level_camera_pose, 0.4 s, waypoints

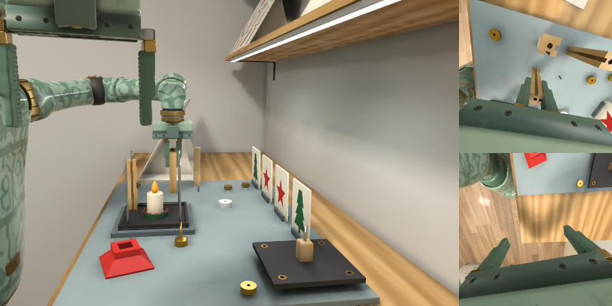R -145 30 359, -1 100 1, 94 1 33, 110. L -159 222 1021, 0 100 0, 99 0 16, 19. Base. Camera 322, 0 18 98, 100 -2 0
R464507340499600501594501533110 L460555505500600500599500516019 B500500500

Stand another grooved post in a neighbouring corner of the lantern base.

L460553505500600500599500515000 B500499500
